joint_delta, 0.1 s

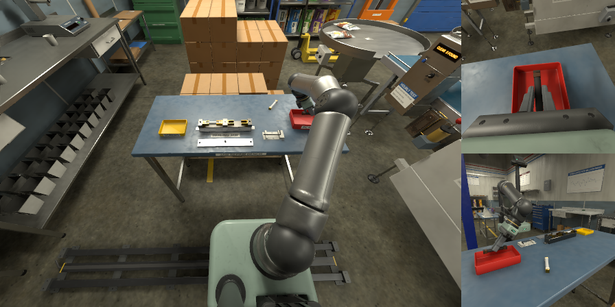R joints 29 57 27 63 -67 73 -72, 674 -318 72, -5 -64 -77, -100 9 -1, 15. Torso joints 492. Base. Camera 5 148 633, 58 -1 -81, -2 -100 0

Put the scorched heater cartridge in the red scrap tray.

R492512490517494484528485 B500500500
